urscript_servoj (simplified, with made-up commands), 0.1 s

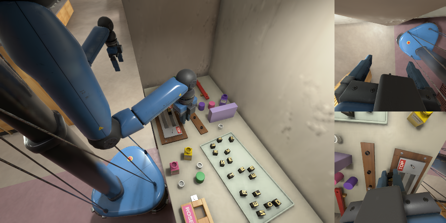R joints -2 -8 111 -1 -103 89, 381 -208 76, 0 -1 -100, -100 -5 0, 17. L joints 27 -15 130 0 -113 -62, 299 329 143, 1 1 -100, -56 -83 -1, 94. Torso joints 845. Base. Camera 91 -536 629, 34 57 -75, 82 -57 -6
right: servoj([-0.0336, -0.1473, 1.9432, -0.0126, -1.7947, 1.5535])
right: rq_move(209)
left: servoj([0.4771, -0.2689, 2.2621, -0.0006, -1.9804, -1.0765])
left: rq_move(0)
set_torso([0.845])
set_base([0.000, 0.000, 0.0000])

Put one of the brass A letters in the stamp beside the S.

right: servoj([-0.2170, -0.1572, 1.9486, 0.0000, -1.7923, 1.9753])
right: rq_move(255)
left: servoj([0.4777, -0.2685, 2.2616, 0.0002, -1.9803, -1.0768])
